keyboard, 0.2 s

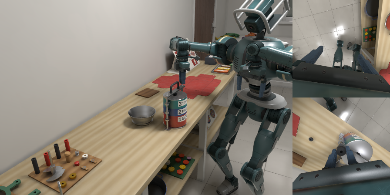R 185 483 1314, 0 100 0, 22 0 -98, 29. L 481 465 1077, 0 100 0, -55 0 83, 110. Base. Camera 1526, -2 40 92, 100 5 0

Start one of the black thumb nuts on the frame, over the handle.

R> f6 x8
